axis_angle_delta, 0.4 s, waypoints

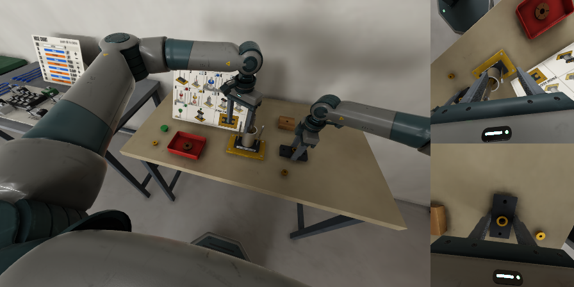R 620 -231 17, 0 0 -100, -100 1 0, 58. L 588 48 155, 1 0 -100, 47 88 0, 80. Base. Head 16 51. Camera 130 19 588, 60 17 -78, 27 -96 0

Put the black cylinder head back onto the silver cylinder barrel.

right position: 0.0 0.6 2.8; gripper: 4.8
left position: -2.5 10.4 -2.2; rotation: 0.07 0.05 1.00 4.7
base: 0.0 0.0 0.0
head: -0.1 0.0
